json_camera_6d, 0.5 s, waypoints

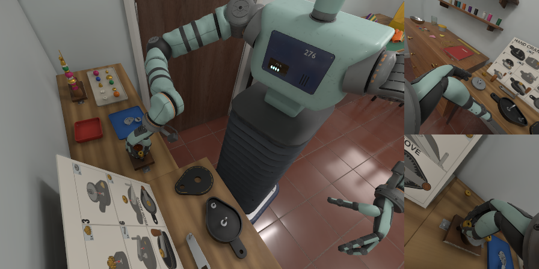R -197 58 645, -7 65 76, -96 16 -23, 12, tips 13 27 105, 21 52 106, 5 52 105. L 306 200 450, -92 15 37, 6 -86 50, 81, tips 13 10 103, 18 -89 104, 3 -89 105. Base. Camera 601, 8 -65 -76
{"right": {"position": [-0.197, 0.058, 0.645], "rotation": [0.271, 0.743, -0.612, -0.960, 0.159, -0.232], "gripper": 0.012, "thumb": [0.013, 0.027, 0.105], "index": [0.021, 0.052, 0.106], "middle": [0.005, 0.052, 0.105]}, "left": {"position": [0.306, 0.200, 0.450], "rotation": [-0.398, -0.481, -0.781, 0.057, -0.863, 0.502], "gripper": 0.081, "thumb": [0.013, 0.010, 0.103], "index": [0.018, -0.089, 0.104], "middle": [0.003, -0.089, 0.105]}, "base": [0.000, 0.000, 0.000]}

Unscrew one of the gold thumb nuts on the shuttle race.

{"right": {"position": [-0.196, 0.058, 0.646], "rotation": [0.958, 0.256, -0.127, -0.277, 0.724, -0.631], "gripper": 0.000, "thumb": [0.014, 0.042, 0.100], "index": [0.019, 0.043, 0.104], "middle": [0.005, 0.046, 0.103]}, "left": {"position": [0.306, 0.200, 0.450], "rotation": [-0.398, -0.481, -0.781, 0.057, -0.863, 0.502], "gripper": 0.081, "thumb": [0.013, 0.010, 0.103], "index": [0.018, -0.089, 0.104], "middle": [0.003, -0.089, 0.105]}, "base": [0.000, 0.000, 0.000]}
